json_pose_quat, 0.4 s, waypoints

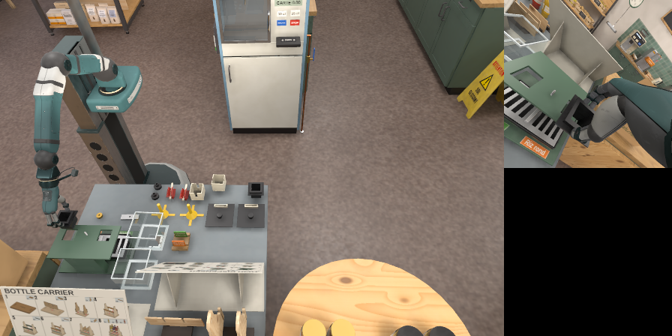R 74 -685 988, -2 -1 -100, 2 -100 0, 52, tips 15 12 125, 24 79 125, 7 80 125. Base. Camera 924 -1305 2067, -10 64 -76, 99 9 -5
{"arm": {"position": [0.074, -0.685, 0.988], "rotation": [0.002, 1.000, 0.011, -0.009], "gripper": 0.052, "thumb": [0.015, 0.012, 0.125], "index": [0.024, 0.079, 0.125], "middle": [0.007, 0.080, 0.125]}, "base": [0.000, 0.000, 0.000]}

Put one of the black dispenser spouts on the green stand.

{"arm": {"position": [0.077, -0.720, 0.980], "rotation": [0.005, 1.000, 0.011, -0.010], "gripper": 0.037, "thumb": [0.017, 0.037, 0.121], "index": [0.023, 0.067, 0.123], "middle": [0.006, 0.068, 0.122]}, "base": [0.000, 0.000, -0.001]}
